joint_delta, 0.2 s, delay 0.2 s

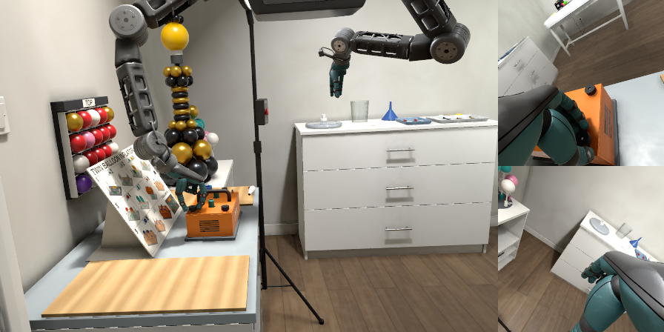R joints 5 43 -47 134 0 -83 61, 370 -139 394, 0 0 -100, 100 -1 0, 96, tips 15 -12 123, 21 106 124, 4 106 125, -13 107 122. L joints -35 60 -69 75 -136 -36 147, -116 364 107, -1 0 -100, -49 87 1, 27, tips 15 -24 124, 24 -65 125, 6 -67 126, -10 -42 56. Torso joints 645. Base. Camera -1239 100 476, 97 7 -22, 6 -100 -6

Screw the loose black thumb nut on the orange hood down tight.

R499501500501500500500500 L464478532493574464507504t500501500i500496500m500498499r500502509 B500500500
